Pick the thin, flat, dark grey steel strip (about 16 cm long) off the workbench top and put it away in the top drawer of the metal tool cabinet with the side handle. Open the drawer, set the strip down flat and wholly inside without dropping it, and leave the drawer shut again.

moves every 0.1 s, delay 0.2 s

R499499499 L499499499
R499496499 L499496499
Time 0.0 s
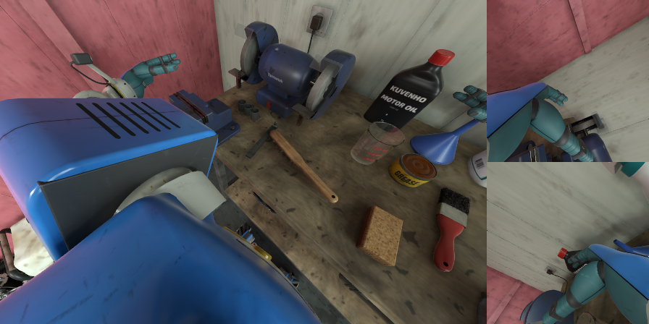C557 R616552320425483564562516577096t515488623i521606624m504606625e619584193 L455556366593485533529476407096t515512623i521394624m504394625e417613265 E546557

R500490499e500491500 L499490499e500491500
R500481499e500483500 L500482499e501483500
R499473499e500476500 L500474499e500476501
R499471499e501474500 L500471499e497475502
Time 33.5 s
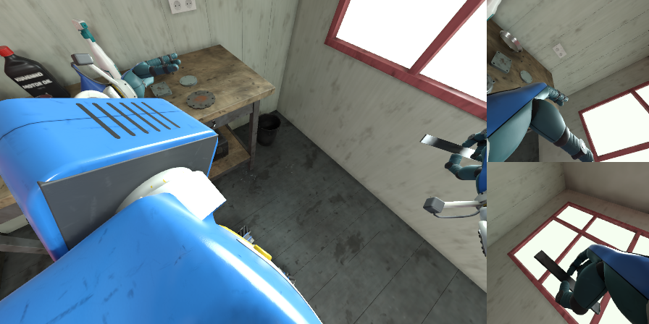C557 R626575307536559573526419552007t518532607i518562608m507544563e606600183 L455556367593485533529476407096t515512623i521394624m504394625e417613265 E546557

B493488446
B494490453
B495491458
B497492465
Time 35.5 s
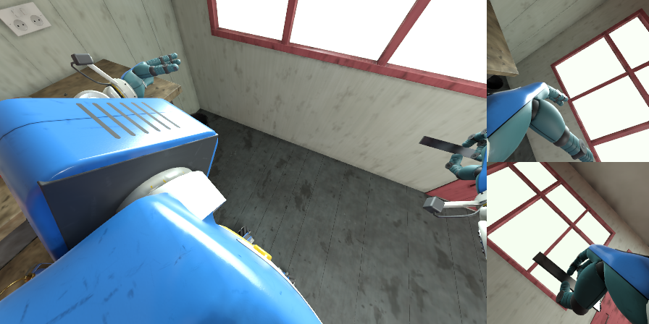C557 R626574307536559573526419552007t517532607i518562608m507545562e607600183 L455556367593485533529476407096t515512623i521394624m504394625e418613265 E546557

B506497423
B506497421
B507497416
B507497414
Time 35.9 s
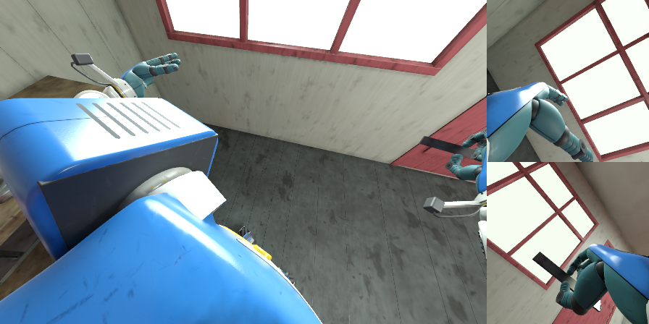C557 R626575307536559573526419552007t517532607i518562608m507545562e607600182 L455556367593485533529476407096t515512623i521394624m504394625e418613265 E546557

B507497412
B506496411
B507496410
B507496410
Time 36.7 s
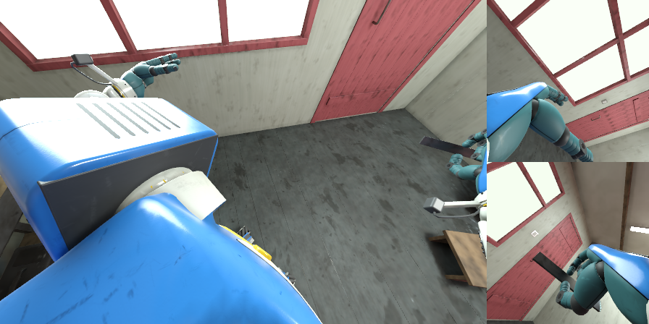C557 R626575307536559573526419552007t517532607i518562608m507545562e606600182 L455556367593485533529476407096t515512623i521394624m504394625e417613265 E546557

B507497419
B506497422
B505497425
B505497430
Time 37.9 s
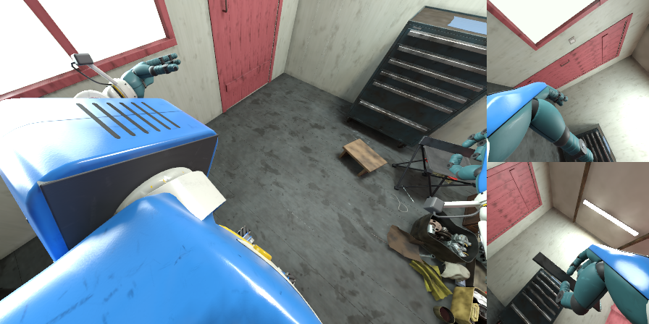C557 R626575307536559573526419552007t517532607i518562608m507545562e606600183 L455556367593485533529476407096t515512623i521394624m504394625e417613265 E546557

B501500488
hold
hold
hold
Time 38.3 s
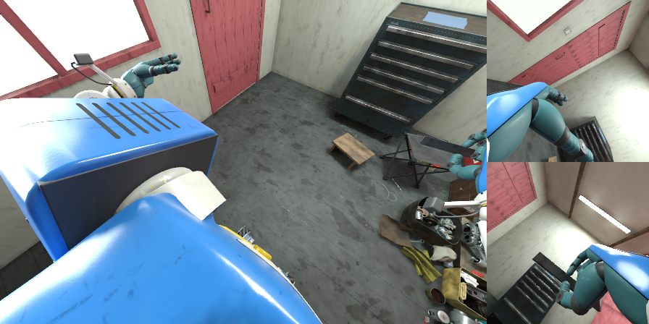C557 R626575307536559573526419552007t517532607i518562608m507545562e606600183 L455556367593485533529476407096t515512623i521394624m504394625e417613265 E546557

E492497
E470490
E436479
E402468
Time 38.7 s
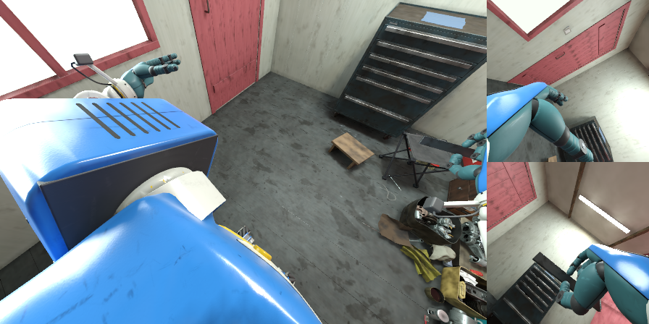C557 R626575307536559573526419552007t517532607i518562608m507545562e607600183 L454556366593485533529476407096t515512623i521394624m504394625e417613265 E546557

E377460
E368457
E376460
E399467
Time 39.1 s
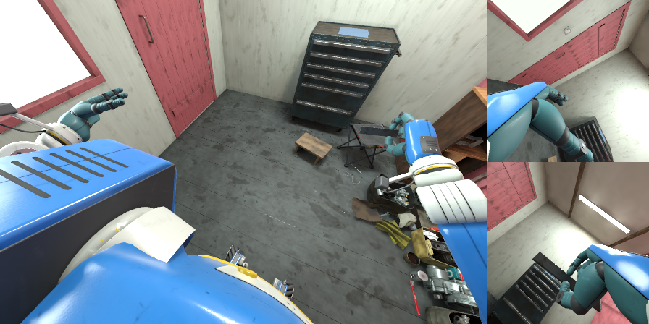C551 R595577342511559580508419558007t517532607i518562608m507545562e617602218 L414558342578485561557476422096t515512623i521394624m504394625e411615234 E527551

E434478
hold
Rt501510495
hold
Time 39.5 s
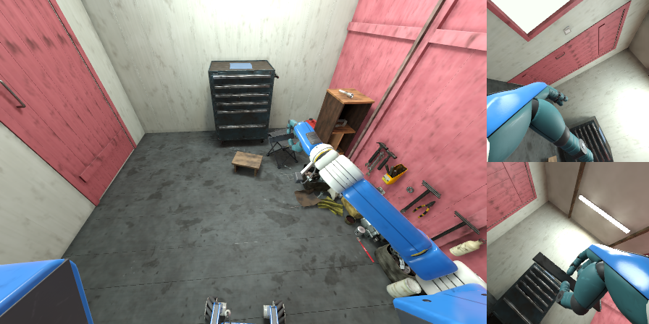C542 R536580369474559577481419555007t517532607i518562608m507545562e611605268 L374561290542485589586476455096t515512623i521394624m504394625e420618192 E501542

hold
hold
hold
hold
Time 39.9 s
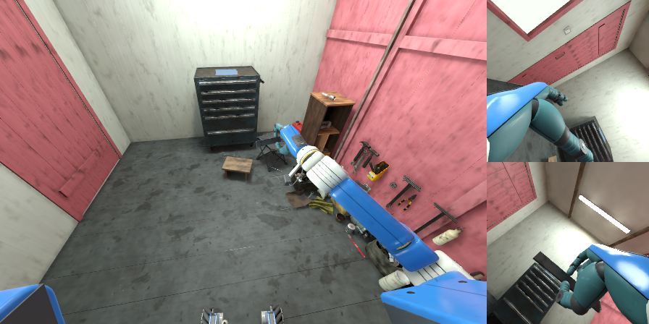C541 R530580371470559575479419555007t518532607i518562608m507545562e609606273 L371561284538485591588476459096t515512623i521394624m504394625e421618188 E498541

B501501499
B504503498
B508505498
B512508498
B515511497
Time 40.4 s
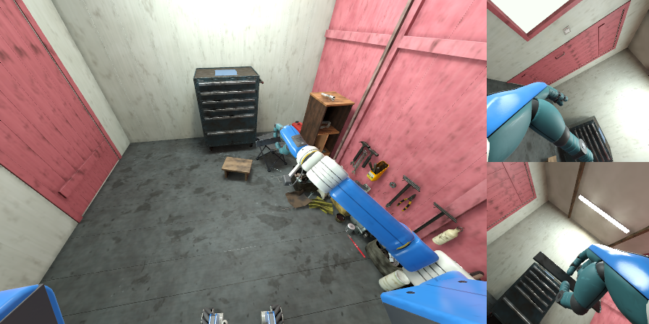C541 R530580371470558576479419554007t518532607i518562608m507545562e609606273 L371561284538485591588476459096t515512623i521394624m504394625e421619188 E498541

B518513495
B521515494
B525517494
B528519494
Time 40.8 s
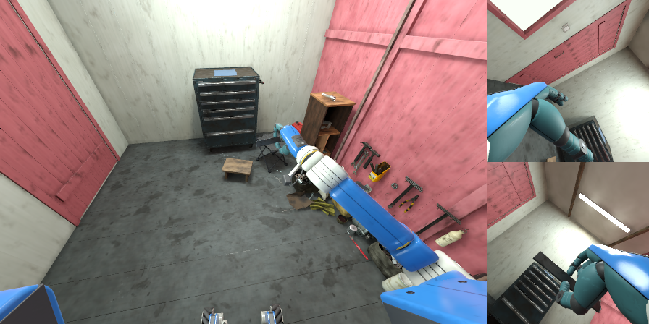C541 R530580371470559575479419555007t518532607i518562608m507545562e609606273 L371561284538485591588476459096t515512623i521394624m504394625e422618187 E498541

B531521493
B534524492
B537526491
B540527490
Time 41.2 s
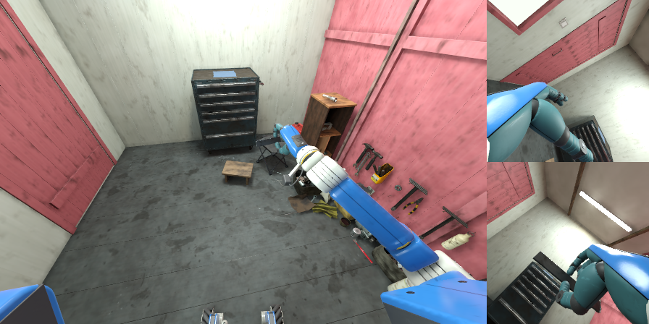C541 R530580371470558575479419554007t518532607i518562608m507545562e610606272 L371561284538485591588476459096t515512623i521394624m504394625e422618186 E498541

B543529490
B546531489
B549533488
B551535488
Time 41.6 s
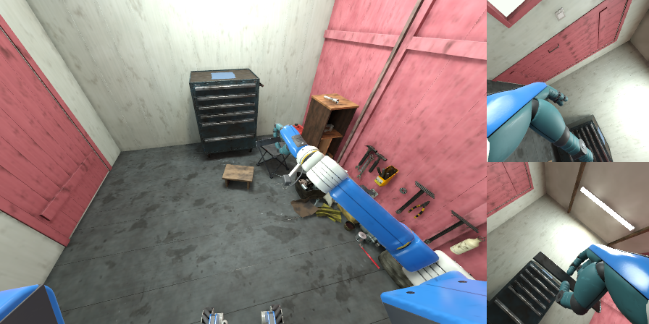C541 R530580371470558575479419554007t518532607i518562608m507545562e610606272 L371561284538485591588476459096t515512623i521394624m504394625e423618186 E498541

B552536488
B555538487
B557539486
B558540486
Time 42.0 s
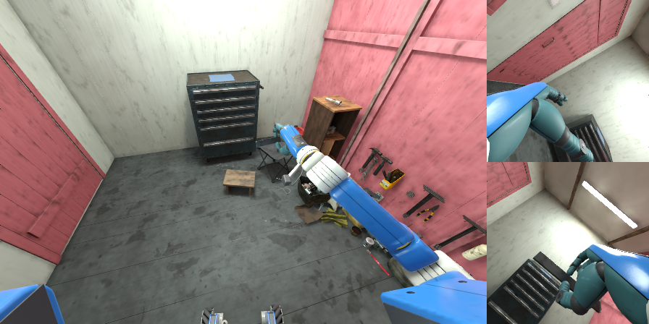C541 R530580371470558575479419554007t518532607i518562608m507545562e610606271 L371561284538485591588476459096t515512623i521394624m504394625e423618185 E498541

B561541485
B562542485
B563542485
B564543485
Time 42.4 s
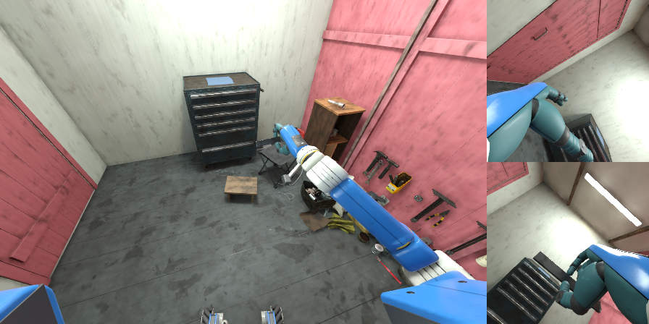C541 R530580371470558575479419554007t518532607i518562608m507545562e611606271 L371561284538485591588476459096t515512623i521394624m504394625e424618185 E498541

B565544485
B565545485
B567546484
B567545484
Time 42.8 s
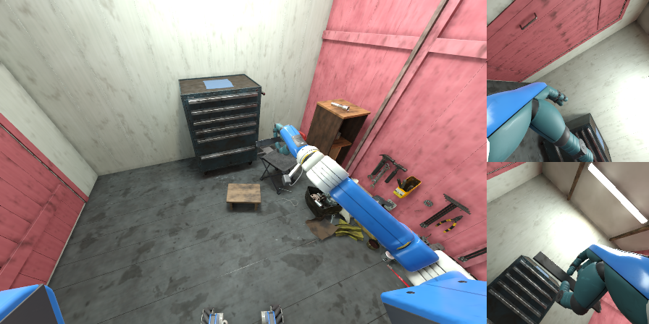C541 R530580371470559575479419555007t518532607i518562608m507545562e611605271 L371561284538485591588476459096t515512623i521394624m504394625e424618184 E498541

B567545484
B567545484
B568546484
B567545484
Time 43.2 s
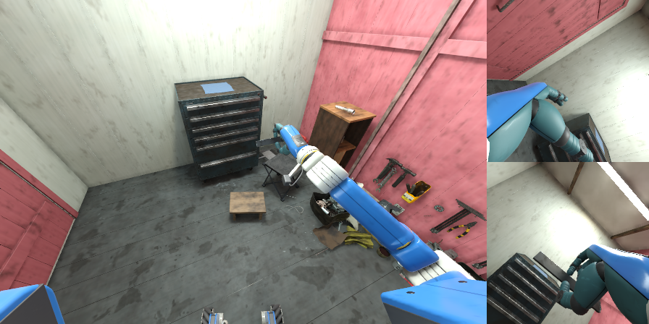C541 R530580371470559575479419555007t518532607i518562608m507545562e612605270 L371561284538485591588476459096t515512623i521394624m504394625e424618184 E498541

B566545484
B565545484
B564544485
B563542485
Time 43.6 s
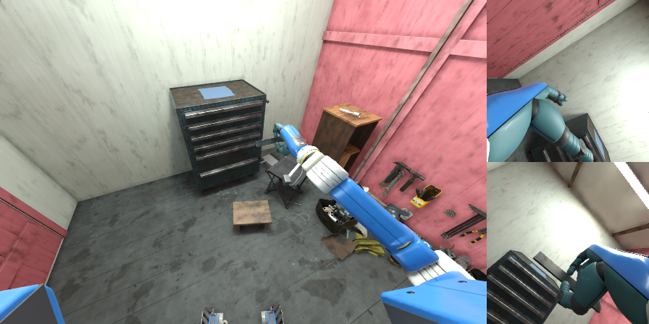C541 R530580371470559575479419555007t518532607i518562608m507545562e611605270 L371561284538485591588476459096t515512623i521394624m504394625e424618184 E498541

B562541485
B560541486
B558540486
B557539486
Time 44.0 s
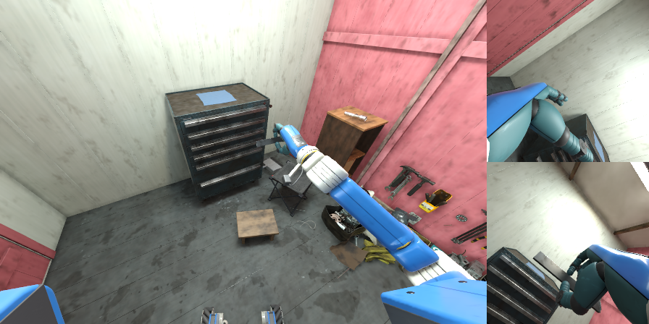C541 R530580371470559575479419555007t518532607i518562608m507545562e611605271 L371561284538485591588476459096t515512623i521394624m504394625e424618184 E498541

B556538487
B553536488
B550534488
B548533488
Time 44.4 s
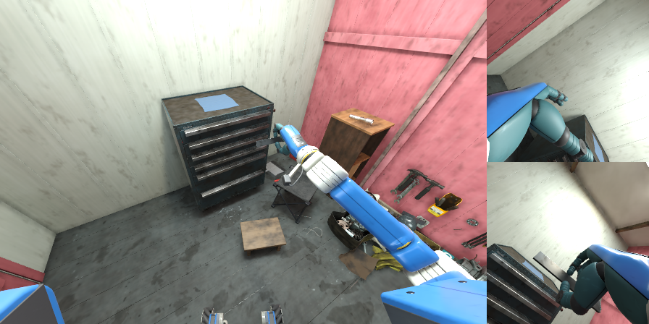C541 R530580371470559575479419555007t518532607i518562608m507545562e611605271 L371561283538485591588476459096t515512623i521394624m504394625e424618185 E498541

B545531489
B544530490
B540528491
B537526491
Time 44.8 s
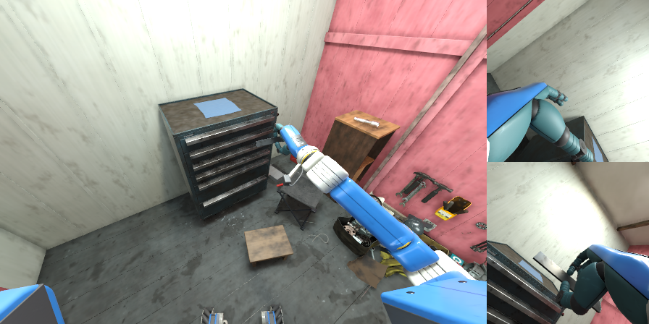C541 R530580371470559575479419554007t518532607i518562608m507545562e611606272 L371561283538485591588476459096t515512623i521394624m504394625e423618185 E498541

B535524491
B531521492
B527519493
B524517494
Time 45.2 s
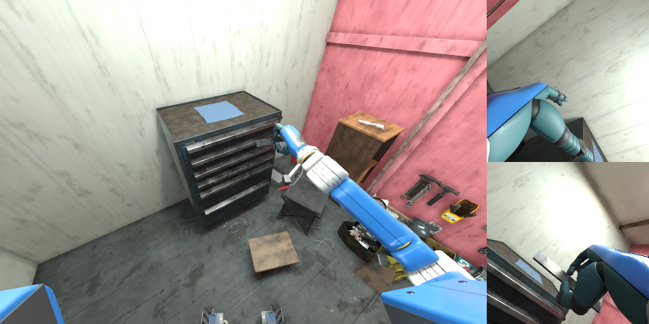C541 R530580371470559575479419555007t518532607i518562608m507545562e611605272 L371562283538485591588476459096t515512623i521394624m504394625e423618186 E498541

B522515495
B519512496
B515510497
B511508497
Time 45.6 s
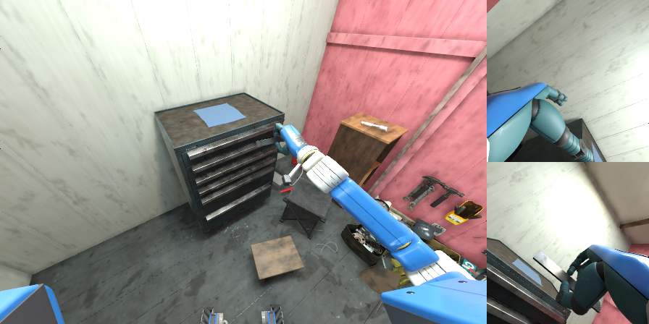C541 R530580371470559575479419555007t518532607i518562608m507545562e610605272 L371561283538485591588476459096t515512623i521394624m504394625e423618187 E498541

B508506498
B504503499
hold
hold
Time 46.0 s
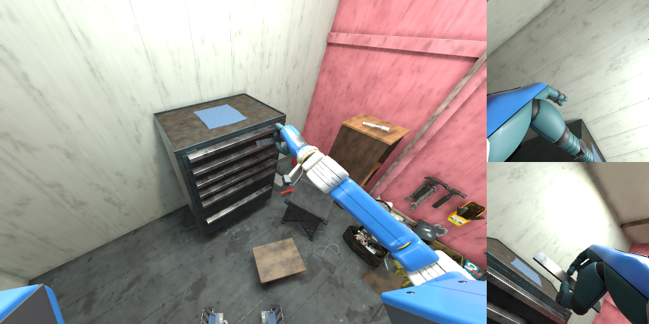C541 R530580371470559575479419555007t518532607i518562608m507545562e610605273 L371561283538485591588476459096t515512623i521394624m504394625e422618187 E498541

L500499501500499503500t500496501i500504501m500505500
L497502505500498507500t500489501i500512501m500512500
L493505510500496511500i500513501m500512500
L490508512501495515500t500487500i500512500m500512500
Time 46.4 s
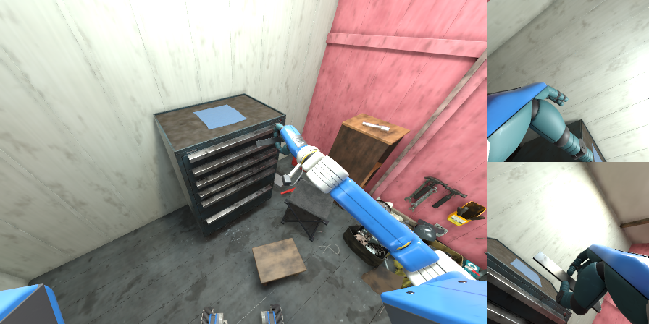C541 R530580371470558575479419554007t518532607i518562608m507545562e609606273 L370562284538486592589478460096t515510624i521397625m504396625e421619188 E498541

L489509514501494517500t500488500i500511500m500512500
L488510515501494519500t500487500i500511500m500512500
L489510516500494520500t500497500i500500499m500501500
L490512518500493520500t500490500i500504500m500502500
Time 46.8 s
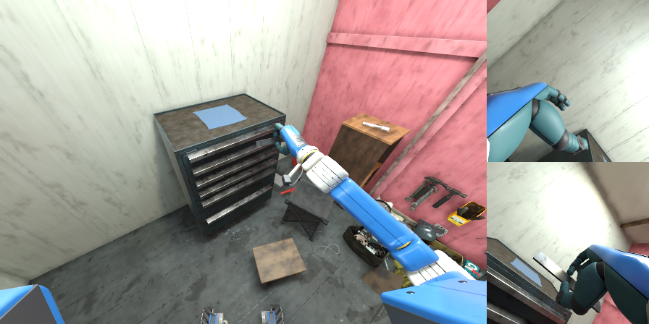C541 R530580371470559575479419555007t518532607i518562608m507545562e609606273 L367565289534493594594496466067t515494624i521413626m504412625e422622193 E498541

L493514521500493520500t500496500i500504500m500505500
L496516525500493520500m500505500
L501519529500494520500t500499500m500505500e505506512
L506523534501494519500t500490499i500506499m500503499e507506511
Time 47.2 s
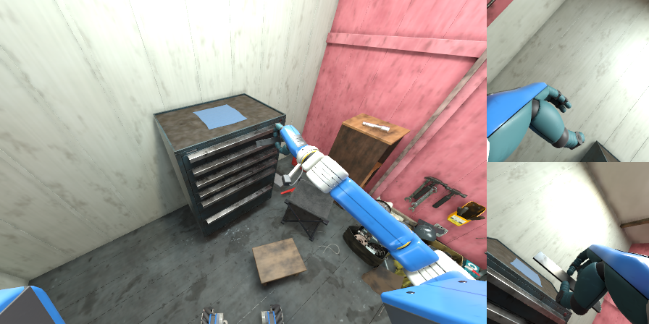C541 R530580371470559575479419555007t518532607i518562608m507545562e609606273 L363571297526501596594522474053t515486624i521419625m504418625e423626200 E498541

L513528538501494518500t500501500i500501500m500501500e514510518
L519529542501494516500t500501500e518512524
L524529543500495515500e516510521
L528529543500496514500
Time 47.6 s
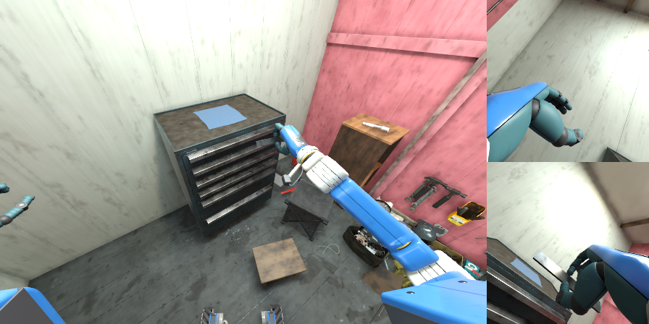C541 R530580371470559575479419555007t518532607i518562608m507545562e609605273 L365581312517506598587545482046t515482624i521423625m504421625e427629206 E498541

L532527539500496513500t500501500i500499500
L535525538500496512500
L539522536500496511500
L542521535500497511500
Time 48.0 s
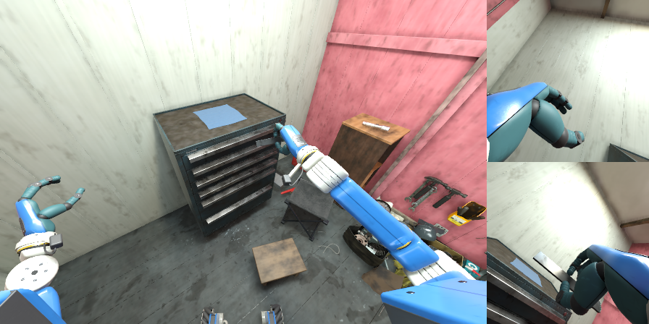C541 R530580371470559575479419555007t518532607i518562608m507545562e609605273 L376593328510508599579561487050t515485624i521421625m504420625e431631212 E498541

L546519533500497511500
L547517530500497510500
L548516529500497510500
L550514528500497510500
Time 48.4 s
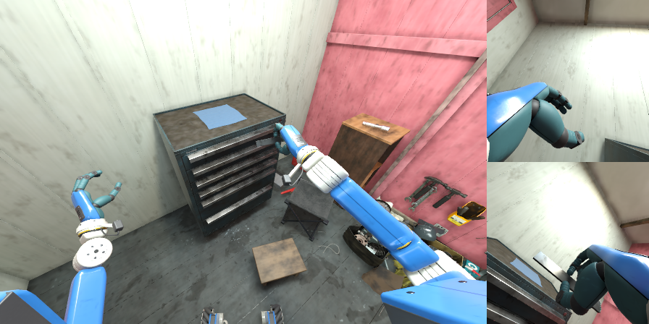C541 R530580371470559575479419555007t518532607i518562608m507545562e609605273 L392601342504509599569572491050t515485624i521421625m504420625e430632215 E498541

L551514527500497511500
L552513526500497511500
L553512525500497511500
L553510523500497511500
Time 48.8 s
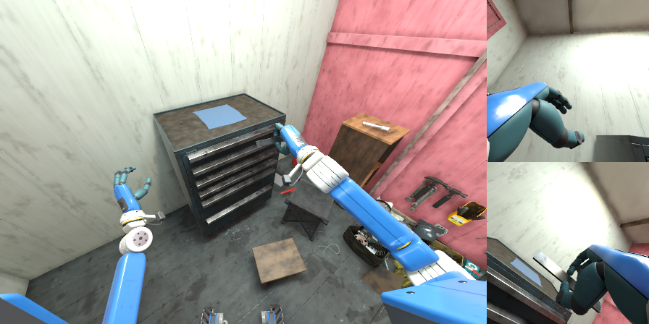C541 R530580371470559575479419555007t518532607i518562608m507545562e609605273 L411608353498509600559581494050t515485624i521421625m504420625e437634223 E498541

L554509521500496513500e516501522
L555509521500496515500
L555510521500495516500
L553511521500495517500e508498529
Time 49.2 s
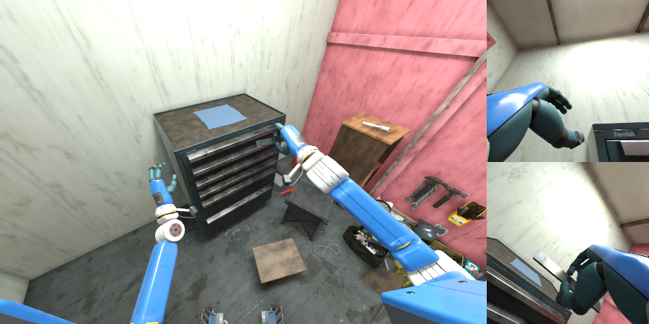C541 R530580370470559575479419555007t518532607i518562608m507545562e609605273 L432612362491508599545589497050t515485624i521421625m504420625e444635231 E498541

L549513521500495518500e495497533
L543515521500494519500e486495537
L534517520500494518500e489493537
L527516518500495517500
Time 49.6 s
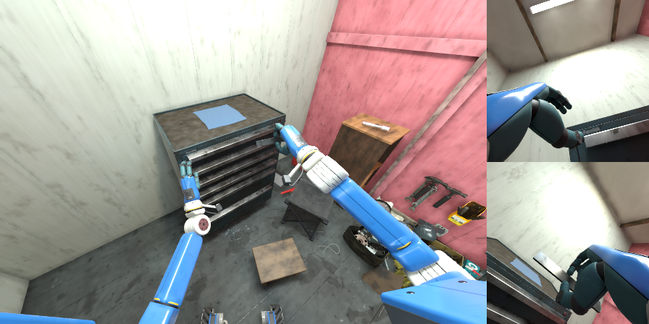C541 R530580370470559575479419555007t518532607i518562608m507545562e608605273 L451617371482505598523597499050t515485624i521421625m504420625e446634242 E498541

L520513514500496513500
L514508509500498509500
L507504504500499504500
hold
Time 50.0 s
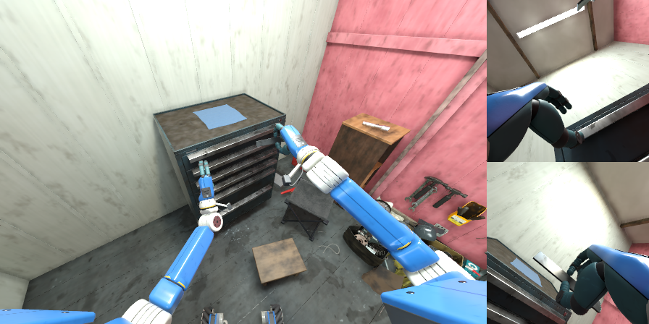C541 R530580370470559575479419555007t518532607i518562608m507545562e609606273 L461623378475500597502600501050t515485624i521421625m504420625e445632254 E498541

L499499499
L498498499500500500500
hold
hold
hold
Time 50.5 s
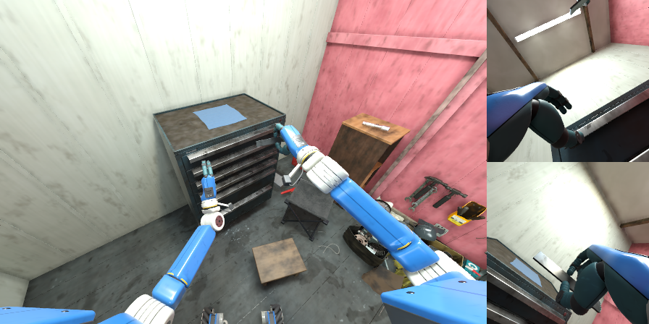C541 R530580370470559575479419555007t518532607i518562608m507545562e609606273 L462624379474500597500600500050t515485624i521421625m504420625e446631257 E498541

L498498499
hold
Rt502510496
L499498498
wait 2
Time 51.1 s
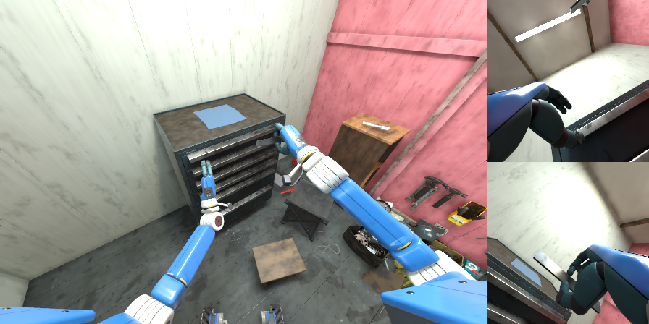C541 R530580370470559575479419555007t518532607i518562608m507545562e609606273 L462624379474500597500600500050t515485624i521421625m504420625e446631256 E498541

L496498507
L493497515
L490496524
L488496528
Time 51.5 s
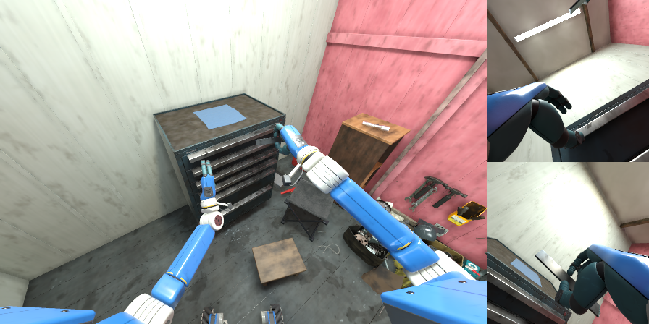C541 R530580370470558575479419555007t519532607i518562607m507545562e609606273 L461624380474499597500600500050t515485624i521421625m504420625e445631257 E498541

L487496528
L487496524
L488497520
L488498517
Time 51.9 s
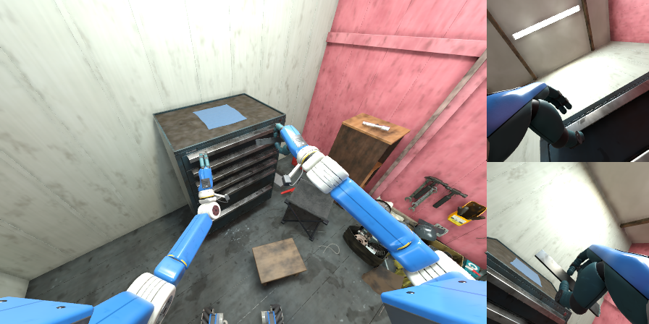C541 R530580370470559575479419555007t519532607i518562607m507545562e609606273 L457623391474499597500600501050t515485624i521421625m504420625e445627267 E498541

L489498515
Rt499510495 L490498512
L494498507
hold
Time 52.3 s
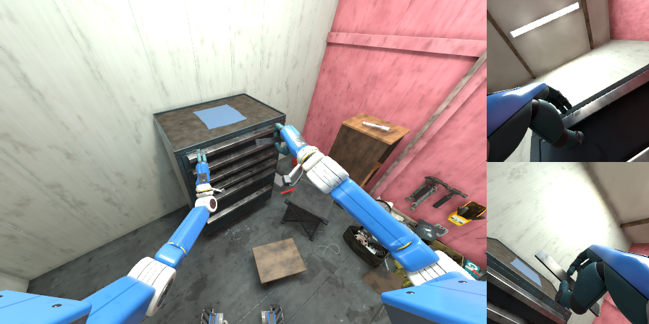C541 R530580370470559575479419555007t519532607i518562607m507545562e609606273 L453623398474499597500600501050t515485624i521421625m504420625e444623275 E498541

hold
Lt500495500i500505500m500505500
hold
Lt500495500i500505500m500505500
